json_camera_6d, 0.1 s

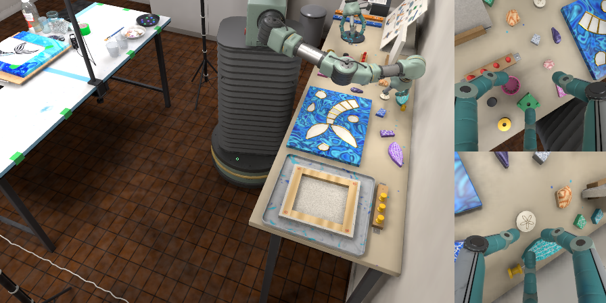R 768 -283 1640, 8 23 97, 91 -41 2, 35, tips 0 -26 147, 22 13 147, -22 13 147. L 625 -584 1755, 17 92 35, -34 39 -86, 70, tips 0 43 147, 37 -22 147, -37 -22 147. Base. Camera 1074, 0 -68 -73
{"right": {"position": [0.768, -0.283, 1.640], "rotation": [-0.398, -0.885, 0.241, 0.913, -0.407, 0.016], "gripper": 0.035, "thumb": [0.000, -0.026, 0.147], "index": [0.022, 0.013, 0.147], "middle": [-0.022, 0.013, 0.147]}, "left": {"position": [0.625, -0.584, 1.755], "rotation": [0.925, -0.025, -0.378, -0.339, 0.390, -0.856], "gripper": 0.070, "thumb": [0.000, 0.043, 0.147], "index": [0.037, -0.022, 0.147], "middle": [-0.037, -0.022, 0.147]}, "base": [0.000, 0.000, 0.000]}

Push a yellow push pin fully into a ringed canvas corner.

{"right": {"position": [0.781, -0.273, 1.631], "rotation": [-0.280, -0.942, 0.187, 0.942, -0.307, -0.135], "gripper": 0.035, "thumb": [0.000, -0.026, 0.147], "index": [0.022, 0.013, 0.147], "middle": [-0.023, 0.013, 0.147]}, "left": {"position": [0.625, -0.584, 1.755], "rotation": [0.925, -0.025, -0.378, -0.339, 0.390, -0.856], "gripper": 0.070, "thumb": [0.000, 0.044, 0.147], "index": [0.037, -0.022, 0.147], "middle": [-0.037, -0.022, 0.147]}, "base": [0.000, 0.000, 0.000]}
